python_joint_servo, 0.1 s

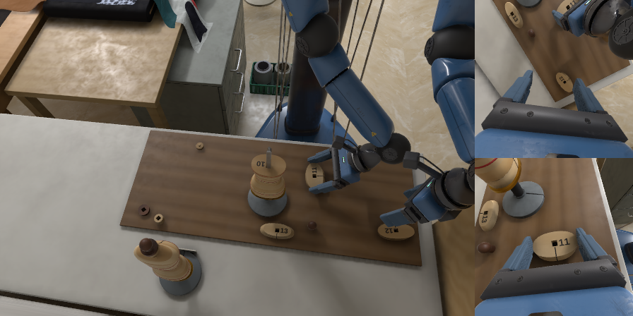R joints -41 28 39 -33 -101 -43, 438 -63 33, -3 -73 -69, -100 3 0, 83. L joints -7 33 71 18 -108 53, 592 84 190, -12 -28 -95, -67 74 -13, 79. Torso joints 803. Base. Camera 848 -216 891, -48 -7 -88, -2 100 -6
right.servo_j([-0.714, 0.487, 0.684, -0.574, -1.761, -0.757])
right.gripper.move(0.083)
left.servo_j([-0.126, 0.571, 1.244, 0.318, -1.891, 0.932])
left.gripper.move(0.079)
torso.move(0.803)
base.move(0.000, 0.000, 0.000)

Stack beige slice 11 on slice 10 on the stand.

right.servo_j([-0.734, 0.388, 0.929, -0.625, -1.832, -0.862])
right.gripper.move(0.073)
left.servo_j([-0.127, 0.569, 1.250, 0.318, -1.893, 0.933])
